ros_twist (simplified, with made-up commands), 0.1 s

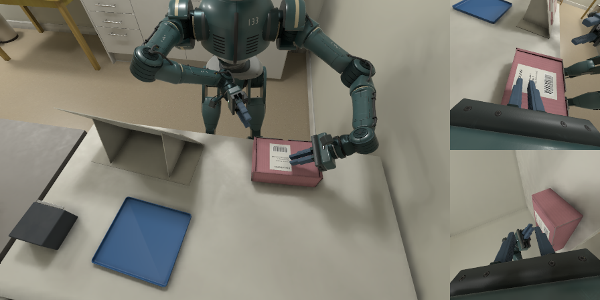R 417 46 150, 88 44 -18, -21 2 -98, 40. L 556 203 114, -6 -77 -64, -100 8 0, 12. Base. Camera 933 -11 738, -55 -3 -83, -3 100 -1

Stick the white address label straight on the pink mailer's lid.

right_twist: {linear: {x: 0.000, y: 0.000, z: 0.000}, angular: {x: 0.00, y: 0.00, z: 0.00}}
right_gripper: {position: 0.040}
left_twist: {linear: {x: -0.085, y: 0.212, z: 0.070}, angular: {x: 0.00, y: 0.00, z: 0.00}}
left_gripper: {position: 0.040}
cmd_vel: {linear: {x: 0.000, y: 0.000}, angular: {z: 0.00}}
